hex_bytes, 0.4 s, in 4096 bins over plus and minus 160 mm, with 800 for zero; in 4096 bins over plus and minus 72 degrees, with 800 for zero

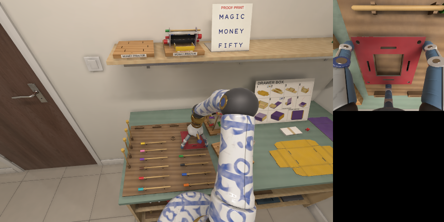R 165 743 526, 0 100 0, -91 0 42, 142, tips 0 -86 144, 74 43 145, -72 41 146. Base. Head -2 43. Camera 1565, 0 68 73, 100 0 0

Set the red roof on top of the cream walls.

80C7D263E8008017F9068800800800800800800800800800800800800800800
